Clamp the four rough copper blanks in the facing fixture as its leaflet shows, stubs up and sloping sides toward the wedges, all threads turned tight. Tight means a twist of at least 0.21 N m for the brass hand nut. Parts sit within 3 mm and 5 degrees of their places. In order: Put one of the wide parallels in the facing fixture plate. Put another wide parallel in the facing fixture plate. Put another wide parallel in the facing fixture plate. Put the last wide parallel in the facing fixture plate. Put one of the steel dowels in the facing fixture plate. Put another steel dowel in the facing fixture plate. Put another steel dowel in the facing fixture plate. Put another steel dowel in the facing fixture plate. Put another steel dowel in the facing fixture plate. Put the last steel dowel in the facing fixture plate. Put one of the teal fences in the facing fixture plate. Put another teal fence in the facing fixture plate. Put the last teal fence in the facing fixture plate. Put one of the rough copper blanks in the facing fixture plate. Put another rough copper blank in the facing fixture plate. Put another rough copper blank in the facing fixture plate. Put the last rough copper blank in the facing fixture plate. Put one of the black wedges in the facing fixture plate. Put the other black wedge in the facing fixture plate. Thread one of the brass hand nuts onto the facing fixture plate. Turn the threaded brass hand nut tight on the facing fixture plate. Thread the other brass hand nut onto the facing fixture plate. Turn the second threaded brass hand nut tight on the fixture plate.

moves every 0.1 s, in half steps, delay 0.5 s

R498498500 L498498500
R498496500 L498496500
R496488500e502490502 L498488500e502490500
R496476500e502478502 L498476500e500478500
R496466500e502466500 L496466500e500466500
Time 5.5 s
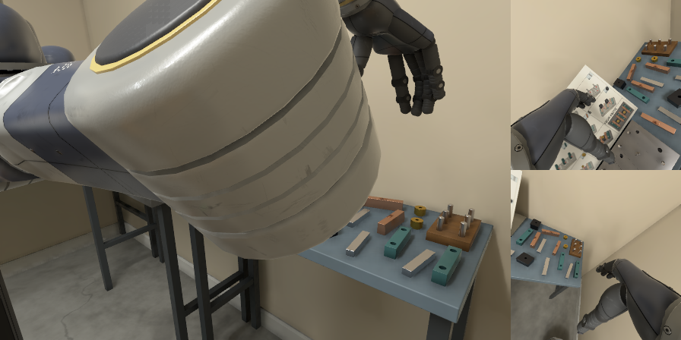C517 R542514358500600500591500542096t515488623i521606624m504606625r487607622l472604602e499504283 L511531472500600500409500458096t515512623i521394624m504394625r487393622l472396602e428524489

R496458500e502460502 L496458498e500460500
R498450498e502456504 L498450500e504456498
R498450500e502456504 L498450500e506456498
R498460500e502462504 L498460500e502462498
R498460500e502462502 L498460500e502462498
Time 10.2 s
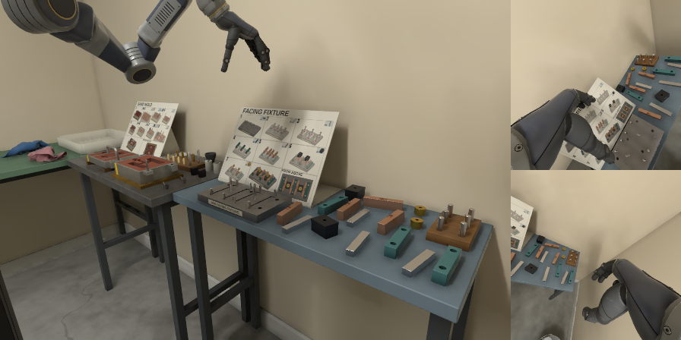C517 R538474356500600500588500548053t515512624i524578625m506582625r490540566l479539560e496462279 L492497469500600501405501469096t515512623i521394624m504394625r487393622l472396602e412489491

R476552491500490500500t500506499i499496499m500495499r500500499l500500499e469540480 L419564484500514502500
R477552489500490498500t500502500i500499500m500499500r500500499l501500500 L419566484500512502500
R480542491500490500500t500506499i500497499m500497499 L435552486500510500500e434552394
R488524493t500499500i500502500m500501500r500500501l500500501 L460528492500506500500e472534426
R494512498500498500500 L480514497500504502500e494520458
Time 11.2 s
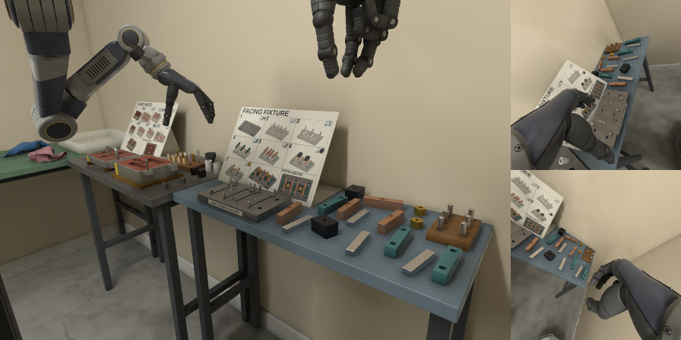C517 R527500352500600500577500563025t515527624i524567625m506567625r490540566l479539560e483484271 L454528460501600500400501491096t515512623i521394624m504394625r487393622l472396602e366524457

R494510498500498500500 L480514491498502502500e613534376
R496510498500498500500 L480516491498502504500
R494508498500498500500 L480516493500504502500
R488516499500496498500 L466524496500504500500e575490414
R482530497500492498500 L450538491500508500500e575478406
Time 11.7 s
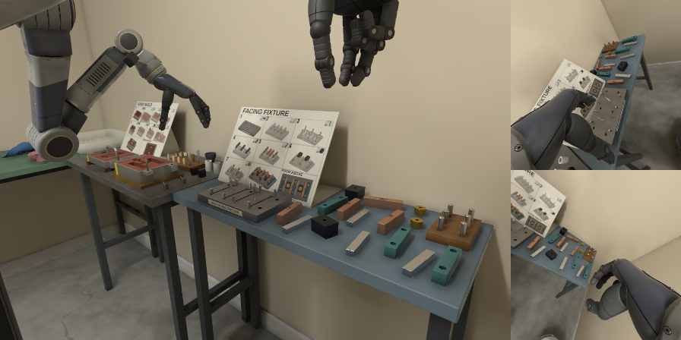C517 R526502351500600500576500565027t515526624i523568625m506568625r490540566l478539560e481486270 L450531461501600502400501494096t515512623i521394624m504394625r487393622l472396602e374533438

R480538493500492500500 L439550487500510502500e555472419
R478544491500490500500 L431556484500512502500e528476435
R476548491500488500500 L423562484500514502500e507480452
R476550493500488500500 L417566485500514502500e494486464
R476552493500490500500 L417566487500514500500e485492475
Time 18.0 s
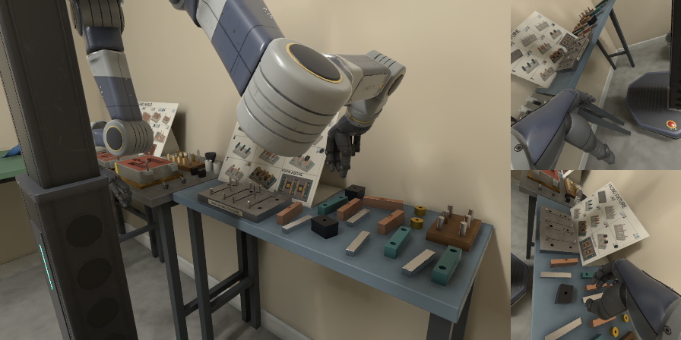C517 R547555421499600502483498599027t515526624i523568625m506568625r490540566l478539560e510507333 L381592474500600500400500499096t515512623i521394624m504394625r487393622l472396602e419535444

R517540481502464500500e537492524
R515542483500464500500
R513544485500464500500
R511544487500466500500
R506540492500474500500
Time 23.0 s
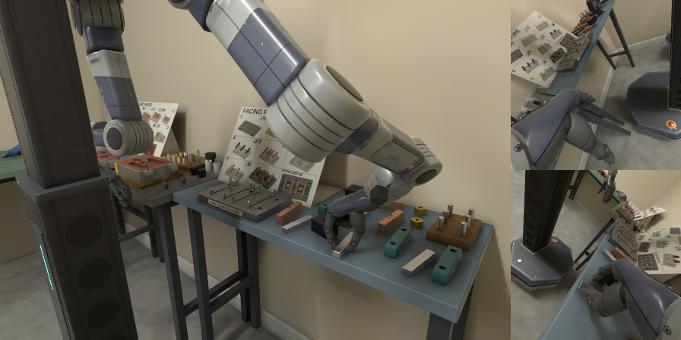C517 R545592404497600503421496562015t515531624i524561625m506561625r490540566l478539560e518512344 L381592474500600500400500499096t515512623i521394624m504394625r487393622l472396602e419535444

R498496500r500500497l500500498
R498488500
R498474500r500501497l500501498
R498460500e505482484
R496446500
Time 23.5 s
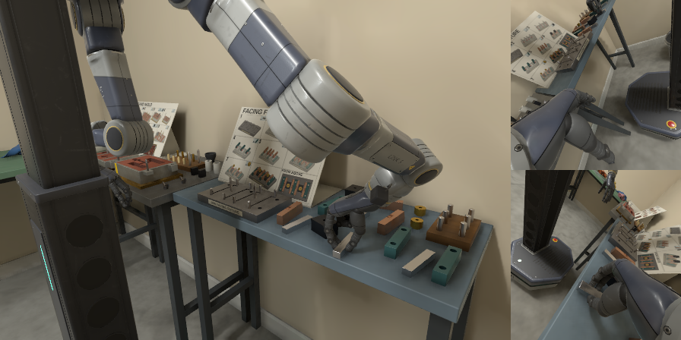C517 R545592403497600503421496562013t515533624i524561625m506561625r490540561l479540555e518512344 L381592474500600500400500499096t515512623i521394624m504394625r487393622l472396602e419535444

R494430502r499501499l500501499
R489420509
R472424531502502500500
R453436552t503521492i498489496r500502499e498492492
R438460567502502500500e500502504
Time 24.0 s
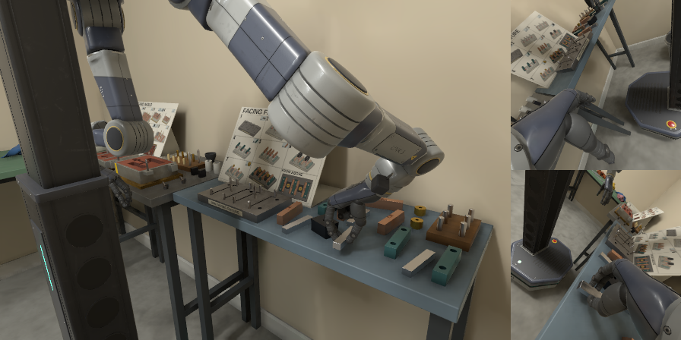C517 R545586403497600503421496562013t515533624i524561625m506561625r490541557l479541552e518510342 L381592474500600500400500499096t515512623i521394624m504394625r487393622l472396602e419535444

R432484576502502498500e499516514
R429494580502504498500e501524524
R427496580e504526528
R427498580502504500500e508528534
R428498578502504498500
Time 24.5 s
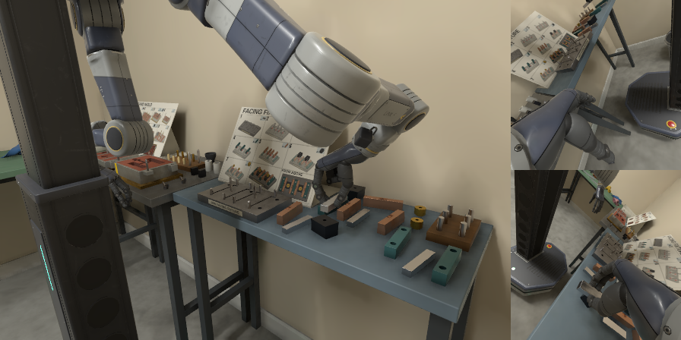C517 R538567412497600503422496562013t516533624i524561625m506560625r490542556l478542551e518505337 L381592474500600500400500499096t515512623i521394624m504394625r487393622l472396602e419535444

R428498578
R430498578504502498500
R430498578504504498500
R430498578
R428500578502504498500
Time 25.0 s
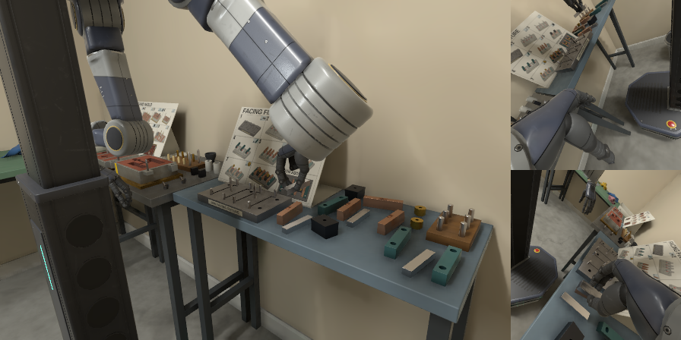C517 R519567434498600504424496565013t516533624i524561625m506560625r490543556l478542551e519511344 L381592474500600500400500499096t515512623i521394624m504394625r487393622l472396602e419535444

R430508576
R442536563504502498500
R457562546504502498500
R477564523
R494554506
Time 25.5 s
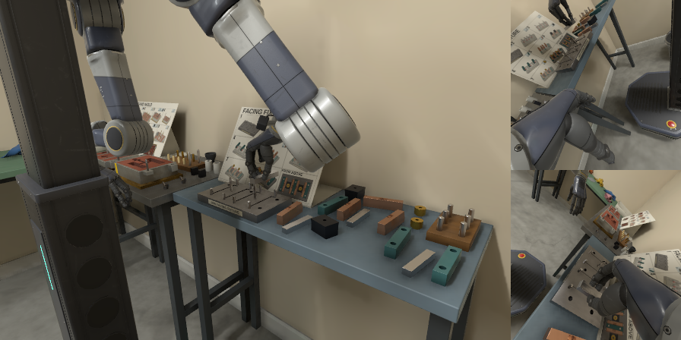C517 R499567456499600505426496567013t516533624i524561625m506560625r490543556l478542551e521520360 L381592474500600500400500499096t515512623i521394624m504394625r487393622l472396602e419535444

R502536498
R502520496
R500508498
R500502498
Rt501521492
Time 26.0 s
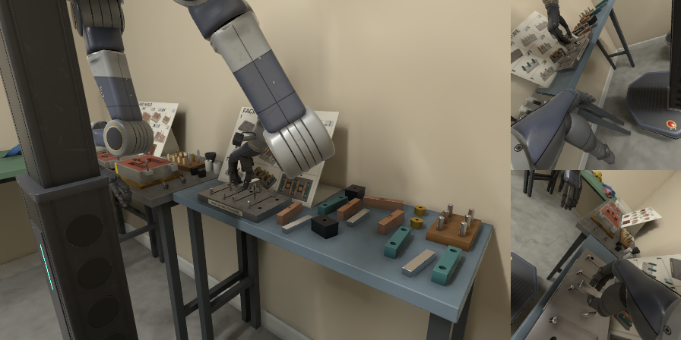C517 R487579469500600506427496568013t516533624i524561625m506560625r490543556l478542551e517528374 L380592474500600500400500499096t515512623i521394624m504394625r487393622l472396602e419535444

hold
hold
hold
hold
R498504500504496496500
R500510502508492494500
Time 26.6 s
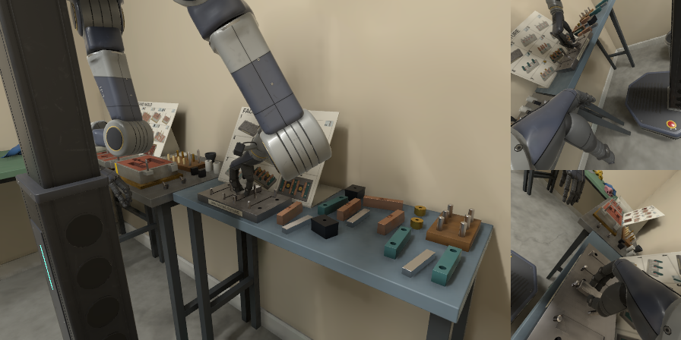C517 R488584469500600507427496568013t516533624i524561625m506560625r490543556l478542551e515528374 L381592474500600500400500499096t515512623i521394624m504394625r487393622l472396602e419535444

R500510500506494496500
R500506498504498498500
R500502496
R502500494
hold
R498498498
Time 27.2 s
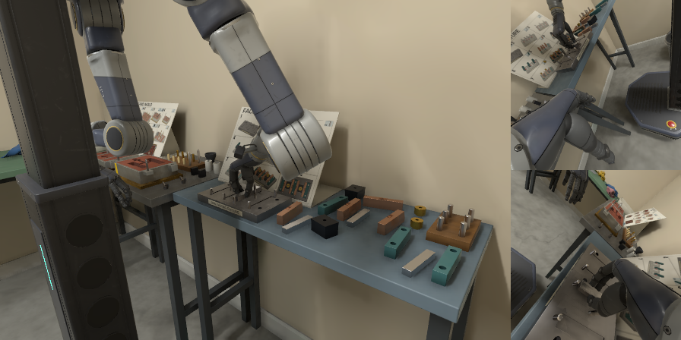C517 R488585470502599510425495566013t516533624i524561625m506560625r490543556l478542551e516528374 L381592474500600500400500499096t515512623i521394624m504394625r487393622l472396602e419535444

R496498498498500500500
R496498498498498502500
R498500498498498502500
R498500500498498504500
R498500500498500504500
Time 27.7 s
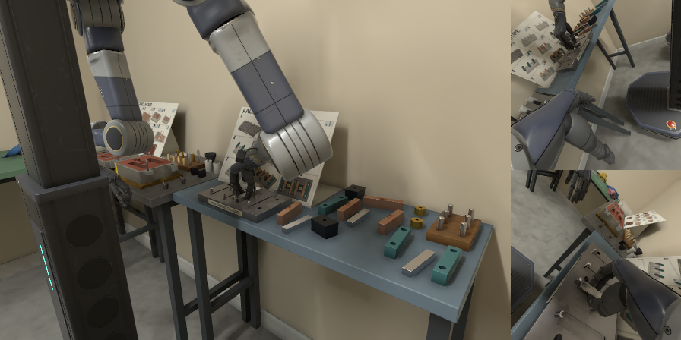C517 R488586469503599512424494565013t516533624i524561625m506560625r490543556l478542551e516528373 L380592474500600500400500499096t515512623i521394624m504394625r487393622l472396602e419535444

R500500498498504502500
R500502498498502500500
hold
R498502500500498500500
hold
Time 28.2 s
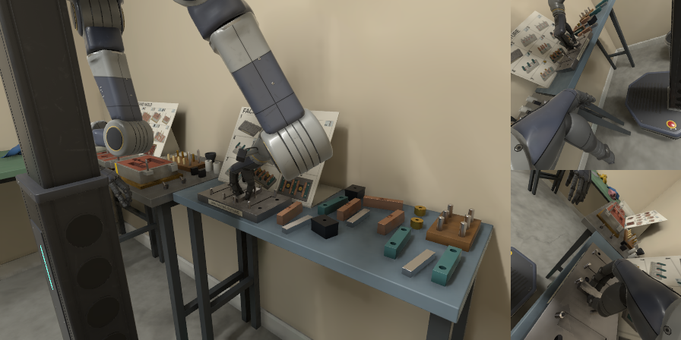C517 R488586469501600510423494564013t516533624i524561625m506560625r490543556l478542551e516528374 L381592474500600500400500499096t515512623i521394624m504394625r487393622l472396602e419535444

hold
R500504498t501516495i499492498m499491496
Rt500506499i500497500m500497499
Rt500499500i500501500m500501500
Rt500497500i500502500m500502500
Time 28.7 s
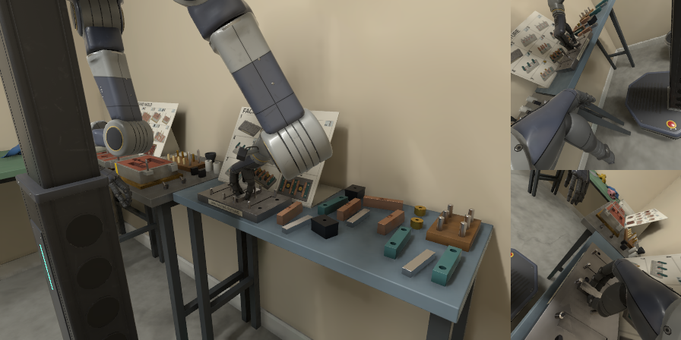C517 R488587469500600508424495565013t515533624i524561625m506560625r490543556l478542551e516528375 L380592474500600500400500499096t515512623i521394624m504394625r487393622l472396602e419535444

Rt500496500i500503499m500503499
Rt500495500i500503499m500503499
hold
Rt500495501i499500500
Rt500495501i500499500
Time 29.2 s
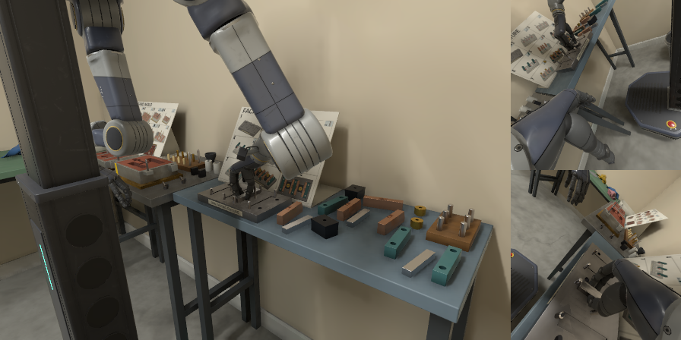C517 R488586469500600508424495565015t515532624i524563625m506562626r490543556l478542551e516528375 L380592474500600500400500499096t515512623i521394624m504394625r487393622l472396602e419535444

Rt500494501
R500500498
R500484498t500494501
R500462498t500495501
R501440490500502500500t500500501i500501500m500501500r500498504l501498502
R501428478500504500500t500502500r500499503l501497503
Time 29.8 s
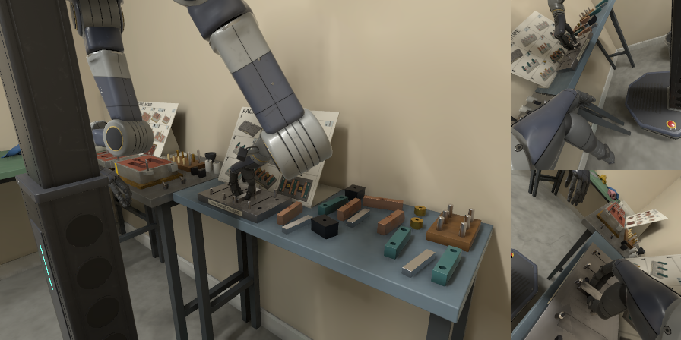C517 R488587469500600508424495565020t515530623i524565625m506565625r490543556l478542551e516528375 L380592474500600500400500499096t515512623i521394624m504394625r487393622l472396602e419535444

R505436452498504502500i500502501m500501500r500498507l500498505
R510452426498506502500l500499504
R525472413498506502500t500501500r500500504
R537490412496506502500r500500502l501500502
R554500421496506502500r500500502
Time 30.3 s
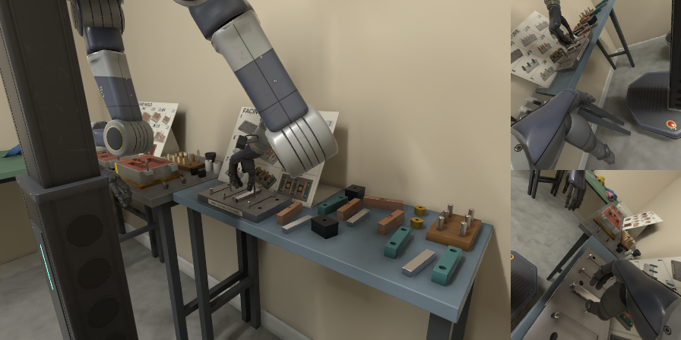C517 R488577468500600508425495565026t515525624i524565624m506566625r490542558l479540552e518527373 L381592474500600500400500499096t515512623i521394624m504394625r487393622l472396602e419535444

R570502434498506502500l500500502
R583500452498506502500r500500502
R592500469496506502500
R595504485496506502500
R594510497498506502500
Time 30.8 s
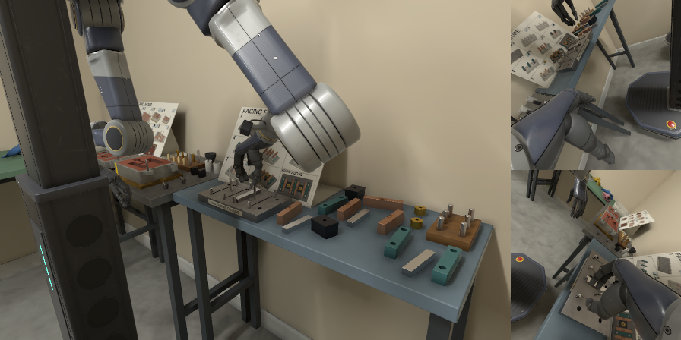C517 R495568447499600506429495570025t515527624i524567625m506566625r490541564l479539558e519519354 L381592474500600500400500499096t515512623i521394624m504394625r487393622l472396602e419535444

R580532502498506500500
R560556505498506500500
R532560504
R508550500
R498532498
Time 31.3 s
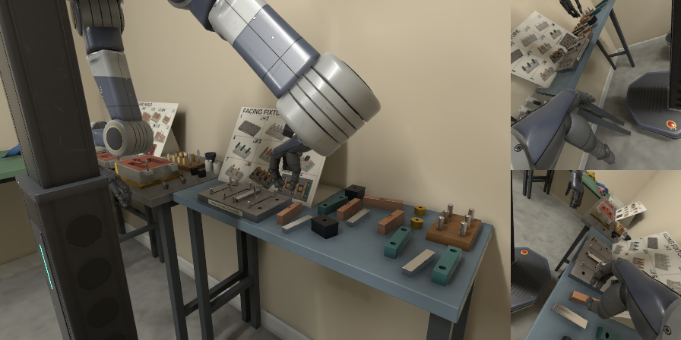C517 R519568438497600505433495574025t515527624i524567625m506566625r490541566l478539559e521510345 L381592474500600500400500499096t515512623i521394624m504394625r487393622l472396602e419535444

R496518500
R498508500
hold
R498500500
hold
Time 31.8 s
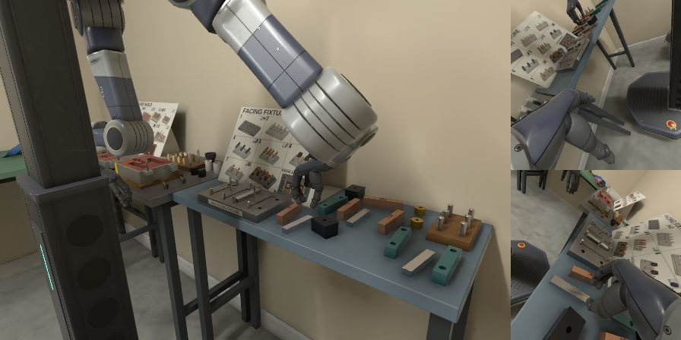C517 R531582439497600504435495576025t515527624i524567625m506566625r490541566l478539559e523514351 L381592474500600500400500499096t515512623i521394624m504394625r487393622l472396602e419535444

hold
R498510500
R498522500
R498530500
R498532498
R498526498
R498516500
